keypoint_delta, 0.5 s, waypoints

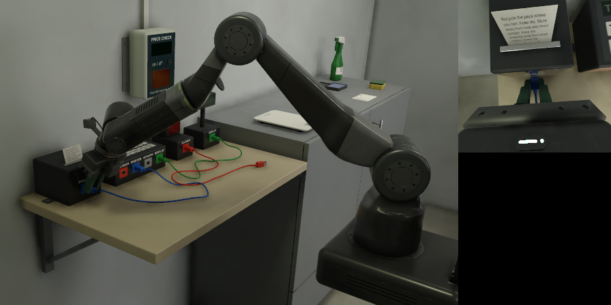R -326 570 1307, -39 88 26, 55 0 84, 16. Camera 616, 2 33 94, 100 -5 0

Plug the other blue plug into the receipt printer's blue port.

R491504504502496511492496496
